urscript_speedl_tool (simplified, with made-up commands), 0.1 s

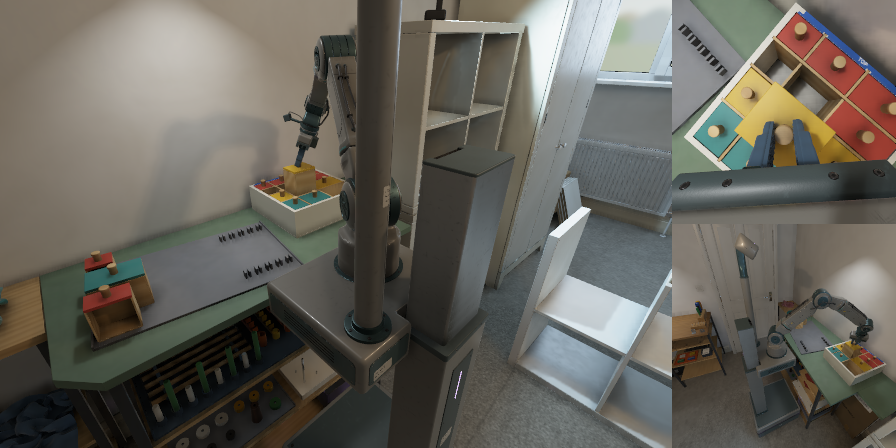R -150 398 1234, -35 94 2, 7 0 100, 20. Base. Camera 617, -1 48 88, 100 2 0

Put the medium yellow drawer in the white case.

speedl(in_tool([-0.025, 0.003, 0.065, 0.00, 0.00, 0.00]), a=5)
rq_move(254)
set_base([0.000, 0.000, 0.00])
